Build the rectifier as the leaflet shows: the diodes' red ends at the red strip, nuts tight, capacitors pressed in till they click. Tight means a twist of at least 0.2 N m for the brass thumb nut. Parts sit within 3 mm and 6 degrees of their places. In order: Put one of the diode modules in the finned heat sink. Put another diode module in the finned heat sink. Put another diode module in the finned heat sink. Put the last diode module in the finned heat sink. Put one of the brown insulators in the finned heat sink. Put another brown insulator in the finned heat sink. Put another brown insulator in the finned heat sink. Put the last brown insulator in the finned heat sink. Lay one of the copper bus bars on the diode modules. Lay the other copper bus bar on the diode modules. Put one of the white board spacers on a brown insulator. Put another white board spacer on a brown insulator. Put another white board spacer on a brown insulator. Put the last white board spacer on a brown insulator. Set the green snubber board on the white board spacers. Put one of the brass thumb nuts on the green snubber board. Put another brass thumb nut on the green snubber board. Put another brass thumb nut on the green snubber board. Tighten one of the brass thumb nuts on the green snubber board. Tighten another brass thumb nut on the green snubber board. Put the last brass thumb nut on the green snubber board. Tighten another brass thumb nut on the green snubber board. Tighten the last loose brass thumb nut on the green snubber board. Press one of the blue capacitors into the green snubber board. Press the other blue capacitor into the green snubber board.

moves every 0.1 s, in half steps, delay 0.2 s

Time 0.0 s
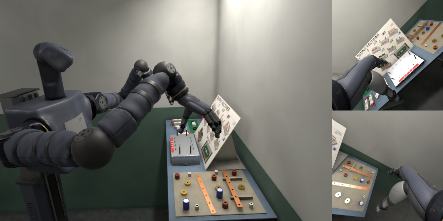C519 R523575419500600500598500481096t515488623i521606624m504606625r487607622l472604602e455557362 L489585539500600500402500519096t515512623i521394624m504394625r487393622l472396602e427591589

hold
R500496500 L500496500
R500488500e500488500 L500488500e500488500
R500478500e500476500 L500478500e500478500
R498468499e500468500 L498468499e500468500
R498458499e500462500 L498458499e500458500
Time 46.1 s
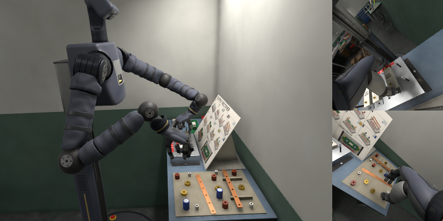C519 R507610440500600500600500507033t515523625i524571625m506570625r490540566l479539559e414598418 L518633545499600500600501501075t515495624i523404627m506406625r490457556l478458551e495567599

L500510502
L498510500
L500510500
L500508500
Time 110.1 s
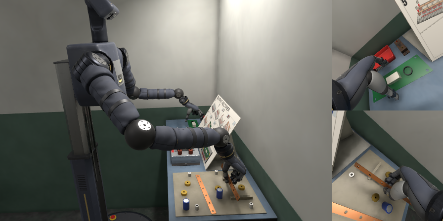C519 R558643442476597503597524507000t514540623i523554625m506553625r490543556l478541551e476570405 L543643618500600500400500499094t515508624i524399625m506399625r490460566l478461560e439589620

hold
R500502502
hold
hold
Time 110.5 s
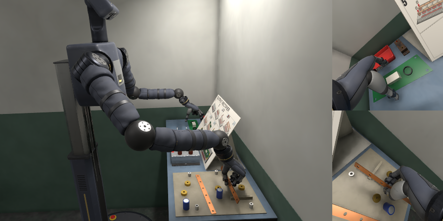C519 R558645443477597502597523507000t514540623i523554625m506553625r490543556l478541551e476571406 L543643618500600500400500499094t515508624i524399625m506399625r490460566l478461560e439589620

R498502500
R500506500502500500500
R500508502504500500500
R500508502504500498500
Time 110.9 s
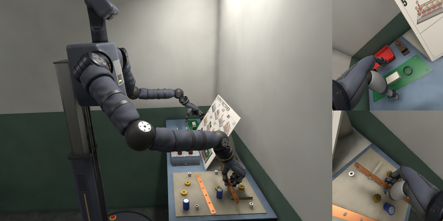C519 R558646443477597503597523507000t514540623i523554625m506553625r490543556l478541551e476571406 L543643618500600500400500499094t515508624i524399625m506399625r490460566l478461560e439589620

R500508500504500498500
R500506498
R500502500
hold
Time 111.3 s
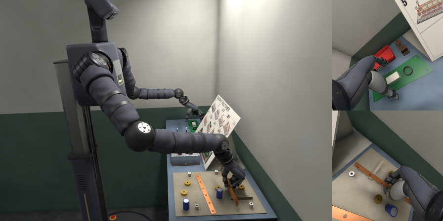C519 R558648443477597506597522508000t514540623i523554625m506553625r490543556l478541551e475572406 L543643618500600500400500499094t515508624i524399625m506399625r490460566l478461560e439589620

hold
Rt499504499i500498499m500497498
Rt499500500i500499500m500499500
Rt500499500i500502500m500502500
Rt500498500i500503500m500503500
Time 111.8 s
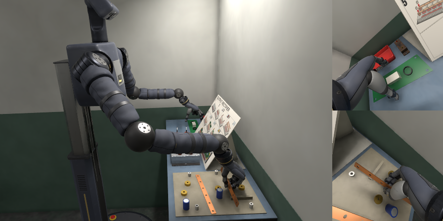C519 R558648443477597506597522508000t514539623i523554625m506553625r490543556l478541551e475572406 L543643618500600500400500499094t515508624i524399625m506399625r490460566l478461560e439589620

Rt500496500i500504500m500504500
Rt500491500i500509500m500511500r500499502l500499501
Rt501490501i500511500m500511500r501497503l500499504
Rt501493501i500511500r500498506l500499503
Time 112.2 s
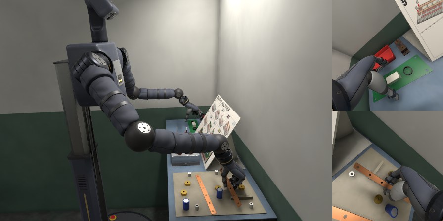C519 R558648443477597506597522508010t514534623i523560625m506559625r490542556l478541551e475572406 L543643618500600500400500499094t515508624i524399625m506399625r490460566l478461560e439589620

Rr500499504l501499505
Ri501503500r500500503l501499504
R500500500500502498500t500499500i501498500r500500502l501499504
R500500500500502496500i500497500r500500502l500500502
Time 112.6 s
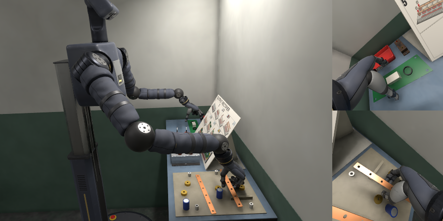C519 R558648443477597506597522508027t515527624i523571625m506568625r490540562l478539557e475572406 L543643618500600500400500499094t515508624i524399625m506399625r490460566l478461560e439589620

R500500500498502492500i500497500r500500502l500500502
R500500500497502488500m501500500r500500502
R500498500497502486500r500500502
R502498500497504484500e486500489
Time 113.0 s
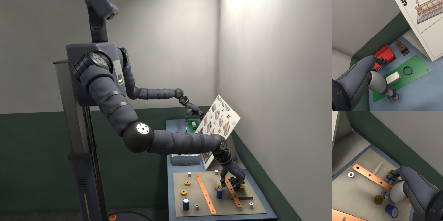C519 R558649443483598505598517506026t515527624i524568625m506568625r490540564l478539560e473573405 L543643618500600500400500499094t515508624i524399625m506399625r490460566l478461560e439589620

R502500500497504482500
R502500500497504482500m499500500
R502500502497504484500
R500500500497502488500
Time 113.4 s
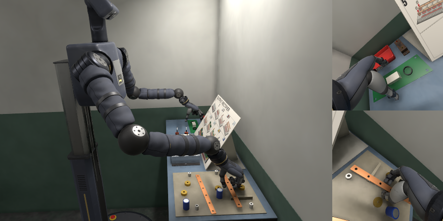C519 R559648443496600503600504503026t515527624i524568625m507568625r490540566l478539560e470574403 L543643618500600500400500499094t515508624i524399625m506399625r490460566l478461560e439589620

R502500500496502490500
hold
R500500502498500498500
R500500500500500498500
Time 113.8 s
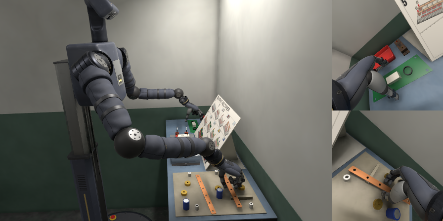C519 R560648443504600500600496501026t515527624i524568625m506568625r490540566l478539560e468576403 L543643618500600500400500499094t515508624i524399625m506399625r490460566l478461560e439589620

hold
hold
hold
R496500500500496500500t500504500i500496500m500495500
R492500500500492500500
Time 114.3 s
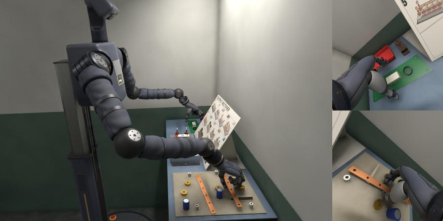C519 R560648443505600500600495501026t515527624i524568625m506568625r490540566l478539560e467576403 L543643618500600500400500499094t515508624i524399625m506399625r490460566l478461560e439589620

Rt500504500i500496500m500495500
Rt500503500i500496500m500495500
Rt500503500i500496500m500495499
Rt500499500i500496500m500500499
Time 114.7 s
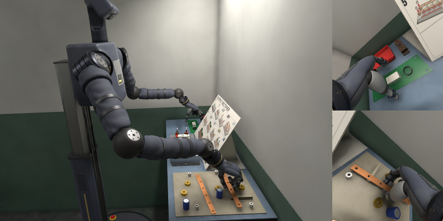C519 R559648443505600501600495504018t515530624i524564625m506563626r490540566l478539560e467575402 L543643618500600500400500499094t515508624i524399625m506399625r490460566l478461560e439589620

Rt500501500i499500500m500498499
Rt501506498i499499499m500496499r500500499l501500499
Rt501512497i499497499m500494498r500500497l501500497
Rt501514496i499495498m500493497
R500498500r500500497l501500497
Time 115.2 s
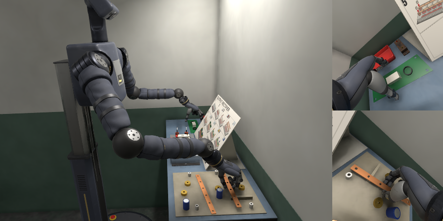C519 R559648443505600501600495504015t515530624i523561625m506561625r490540565l479539560e467575402 L543643618500600500400500499094t515508624i524399625m506399625r490460566l478461560e439589620

R500496500i499494498r500500497l501500497
R500492500t501512497i500495499
R500488500r500500497l500500498
hold
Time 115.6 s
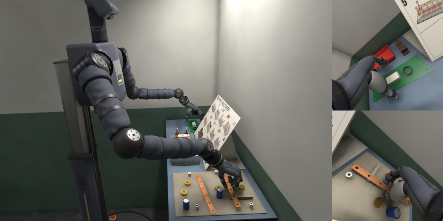C519 R559648443504600501600496504013t515532624i523561625m506560625r490540561l479539556e467575402 L543643618500600500400500499094t515508624i524399625m506399625r490460566l478461560e439589620

R500496502r500501497l500500498
hold
hold
R498482500r499501499l500501499
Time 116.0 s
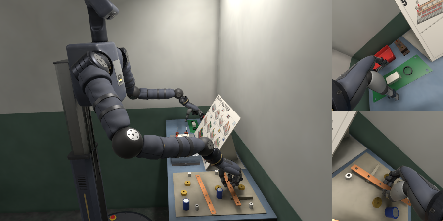C519 R559647443505600500600495504013t515532624i524561625m506560625r490540558l479539554e467575402 L543643618500600500400500499094t515508624i524399625m506399625r490460566l478461560e439589620

R492462500
R468450501
R442448505r500502499l500501499
R421462528
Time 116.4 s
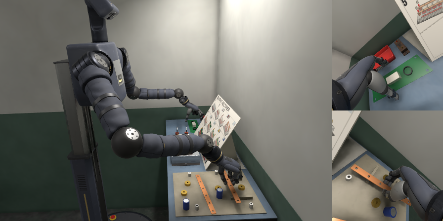C519 R558643443505600501600495504013t515532624i524561625m506560625r490541557l479540552e466573400 L543643618500600500400500499094t515508624i524399625m506399625r490460566l478461560e439589620

R413476558e471502487
R428480589e493518512
R451478608500502502500e516536537
R467478621e531546557
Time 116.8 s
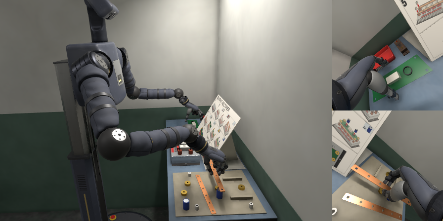C519 R543634450505600501600495504013t515532624i524561625m506560625r490543556l478541551e458571394 L543643617500600500400500499094t515508624i524399625m506399625r490460566l478461560e439589620

R473474621e539548570
R477474621498502500500e542544580
R479474621e546542590
R481472621e544536596
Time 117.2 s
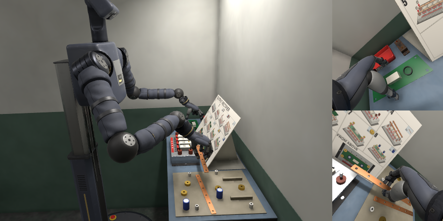C519 R533628478504600500600496503013t515532624i524561625m506560625r490543556l478541551e466583409 L543643618500600500400500499094t515508624i524399625m506399625r490460566l478461560e439589620

R481474621e541530602
R481476621e537522608
R481480617500502500500e531516610
R481488605e522510599
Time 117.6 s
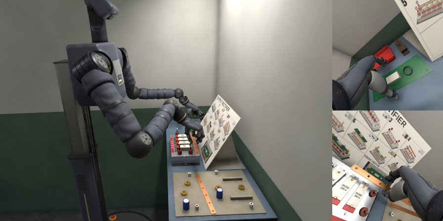C519 R529623505505600500600495502013t515532624i524561625m506560625r490543556l478541551e475590432 L543643618500600500400500499094t515508624i524399625m506399625r490460566l478461560e439589620

R484498587e512506581
R490510554
R495516524
R498514508
